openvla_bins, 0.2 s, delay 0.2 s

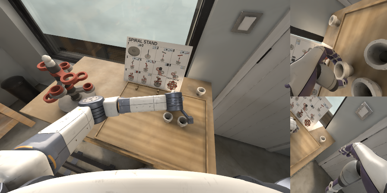R 450 10 303, 0 62 79, 0 -79 62, 96, tips 15 -12 123, 21 106 124, 4 106 125, -13 107 122, -28 104 102. L 153 50 650, -23 38 90, -74 52 -42, 48, tips 15 -15 124, 24 -78 125, 6 -78 125, -10 -40 63, -21 -39 57. Base. Head 0 52. Camera 594, 0 -62 -79

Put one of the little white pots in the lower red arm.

128 128 128 128 128 128 255 128 128 128 128 128 128 128 128 128 128 128 128 128 128 128 104 111 117 128 123 121 87 128 128 128 128 128 128 128 128 128 128 128 127 128 128 126 128 128 128 128 128
